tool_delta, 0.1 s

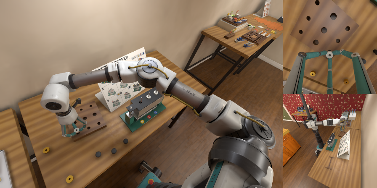R -256 699 274, 0 100 0, 63 0 -77, 21, tips 0 -18 198, 14 8 198, -14 8 199. Base. Camera 1627, 11 78 62, 99 -13 0

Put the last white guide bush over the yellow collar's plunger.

R532510463500500500485t500506499i493496498m508496498 B500500500
